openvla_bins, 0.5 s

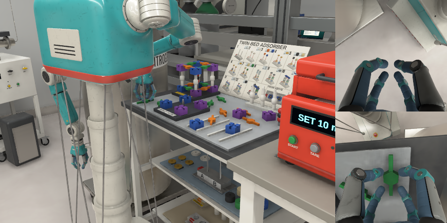R -109 -66 1584, 3 94 34, 24 -33 91, 41, tips 0 -27 122, 27 0 123, 0 27 123, -27 0 123. L -457 287 1706, 4 94 34, 76 19 -62, 20, tips 0 17 123, 17 0 123, 0 -17 123, -17 0 123. Base. Camera 1361, -4 -94 -34

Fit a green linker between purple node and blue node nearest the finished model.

128 135 130 128 128 128 82 128 128 128 131 128 129 128 130 129 126 128 129 128 128 128 128 128 128 40 128 128 128 128 128 128 128 128 128 128 128 128 128 128 128
